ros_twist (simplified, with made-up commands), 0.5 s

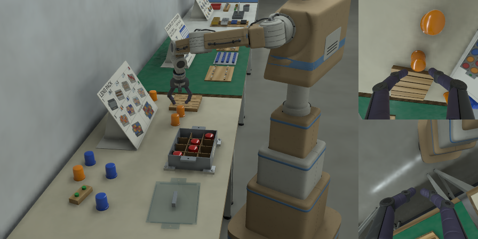R 250 -322 95, 0 1 -100, 21 98 1, 8, tips 0 -13 146, 0 12 146. L 519 216 78, 13 -16 -98, 77 64 0, 44, tips 0 30 146, 0 -30 147. Base. Camera -597 1677 933, 54 -70 -46, -80 -59 -4

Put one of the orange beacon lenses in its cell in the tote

right_twist: {linear: {x: 0.000, y: 0.000, z: 0.000}, angular: {x: 0.00, y: 0.00, z: 0.00}}
right_gripper: {position: 0.008}
right_thumb: {thumb_x: 0.000, thumb_y: 0.000, thumb_z: 0.000}
right_index: {index_x: 0.000, index_y: 0.000, index_z: 0.000}
left_twist: {linear: {x: 0.001, y: 0.001, z: -0.043}, angular: {x: 0.01, y: -0.02, z: 0.00}}
left_gripper: {position: 0.048}
left_thumb: {thumb_x: 0.000, thumb_y: 0.004, thumb_z: 0.000}
left_index: {index_x: 0.000, index_y: -0.004, index_z: 0.000}
cmd_vel: {linear: {x: 0.000, y: 0.000}, angular: {z: 0.000}}
